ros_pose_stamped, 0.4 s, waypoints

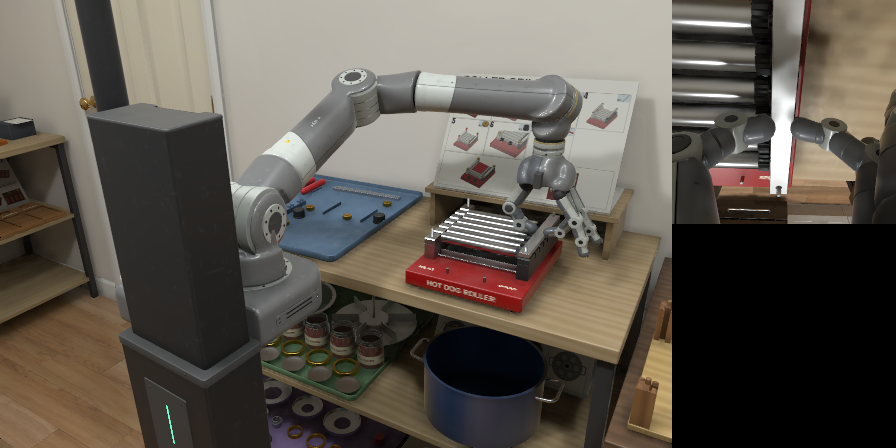R 550 -361 101, 0 0 -100, 7 -100 0, 13, tips 0 -20 159, 30 105 172, 0 16 161, -30 94 176. Base. Camera -592 -725 620, 72 58 -39, 61 -79 -5
pose: {position: {x: 0.5500, y: -0.3608, z: 0.1012}, orientation: {x: -0.999, y: -0.033, z: -0.002, w: 0.000}}
gripper: {position: 0.0127}
thumb: {thumb_x: 0.0000, thumb_y: -0.0200, thumb_z: 0.1589}
index: {index_x: 0.0303, index_y: 0.1052, index_z: 0.1721}
middle: {middle_x: 0.0000, middle_y: 0.0160, middle_z: 0.1605}
ring: {ring_x: -0.0303, ring_y: 0.0942, ring_z: 0.1763}
base: {forward: 0.0000, left: 0.0000, turn_left: 0.000}

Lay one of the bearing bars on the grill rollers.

pose: {position: {x: 0.5509, y: -0.3605, z: 0.1015}, orientation: {x: -0.999, y: -0.033, z: -0.002, w: 0.000}}
gripper: {position: 0.0157}
thumb: {thumb_x: 0.0000, thumb_y: -0.0226, thumb_z: 0.1588}
index: {index_x: 0.0303, index_y: 0.1062, index_z: 0.1716}
middle: {middle_x: 0.0000, middle_y: 0.0180, middle_z: 0.1607}
ring: {ring_x: -0.0303, ring_y: 0.0941, ring_z: 0.1764}
